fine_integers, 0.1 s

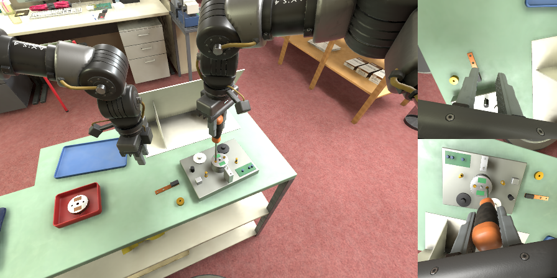R 529 -6 236, 0 0 -100, -79 62 0, 29. L 483 214 152, 0 0 -100, 100 0 0, 26. Base. Camera 129 3 649, 65 2 -76, 3 -100 0
52888,-639,23555,13711,-28220,-7,2875,48267,21398,15170,-22179,-22237,59,2575,0,0,0

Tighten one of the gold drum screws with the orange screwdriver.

52807,-629,23838,19813,-24324,7,0,48190,21400,15216,-22184,-22240,50,2575,-8,2,3
